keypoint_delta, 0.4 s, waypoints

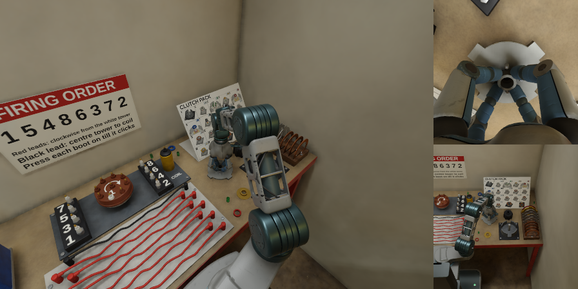R 17 678 647, 0 100 0, -78 0 -63, 24, tips 0 -21 156, 24 0 157, 0 22 157, -20 0 156. Base. Camera 1566, 0 64 77, 100 0 0

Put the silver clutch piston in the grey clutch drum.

R501488500488500491512500510t500520489i467500480m500468480r529500482 B500500500
